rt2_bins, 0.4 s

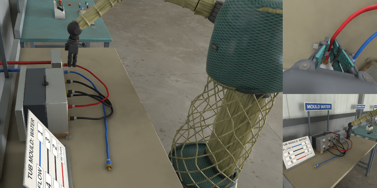R 926 -393 89, 8 -1 -100, 0 100 -1, 12. Camera 1035 1191 925, -30 -78 -54, -95 28 12

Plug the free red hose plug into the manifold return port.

0 132 129 128 128 128 128 255
